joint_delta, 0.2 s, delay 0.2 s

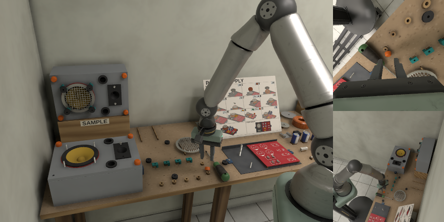R joints 42 36 15 126 -38 27 -81, 367 -218 74, -11 -9 -99, 99 -7 -10, 28. Torso joints 566. Base. Camera 295 597 670, 26 -85 -45, -95 -31 4

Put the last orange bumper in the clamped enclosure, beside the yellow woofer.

R483537475497461473496500 B500500500
